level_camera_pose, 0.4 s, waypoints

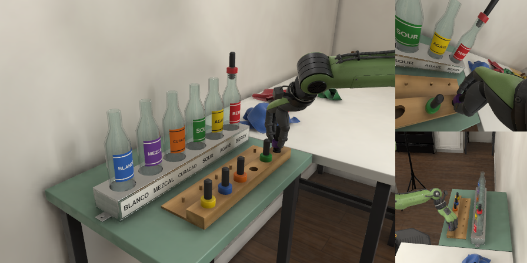R 200 356 797, 0 100 0, -27 0 96, 22, tips 15 27 124, 21 63 125, 4 65 126, -13 58 122. Base. Camera 1237, 0 38 92, 100 1 0
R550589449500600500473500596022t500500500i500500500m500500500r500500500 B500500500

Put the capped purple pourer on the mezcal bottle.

R538569444500600500475500597007t501509497i499494498m500496498r500501500
